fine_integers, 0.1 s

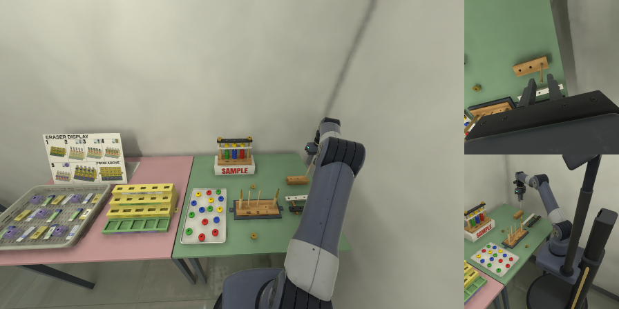R 617 -300 164, 0 1 -100, 0 -100 -1, 25. Base. Camera 26 150 739, 76 -3 -65, -3 -100 0
61692,-29984,16430,-31357,-14,-69,2483,0,0,0

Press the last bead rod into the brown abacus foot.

61710,-30016,13624,-31357,-15,-67,2483,9,-10,2
